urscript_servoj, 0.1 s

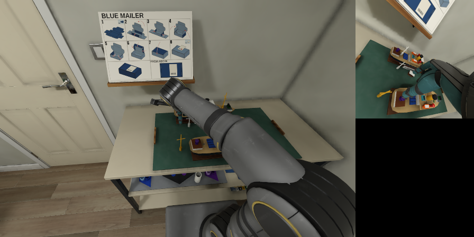R joints -23 -8 2 106 146 -63 -113, 438 95 254, 0 0 -100, 86 -50 0, 30, tips 12 12 107, 16 77 107, 5 32 76. Torso joints 468. Base. Head -5 44. Camera 21 152 645, 72 -6 -69, -8 -100 0
servoj([-0.4072, -0.1336, 0.0432, 1.8502, 2.5527, -1.1034, -1.9765])
rq_move(160)
set_thumb([0.012, 0.012, 0.107])
set_index([0.016, 0.077, 0.107])
set_middle([0.005, 0.032, 0.076])
set_torso([0.468])
set_base([0.000, 0.000, 0.0000])
set_head([-0.0819, 0.7600])

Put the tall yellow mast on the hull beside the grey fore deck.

rq_move(73)
set_thumb([0.013, -0.010, 0.104])
set_index([0.013, 0.088, 0.104])
set_middle([0.005, 0.036, 0.065])
set_base([0.000, 0.000, -0.0001])
set_head([-0.0829, 0.7600])
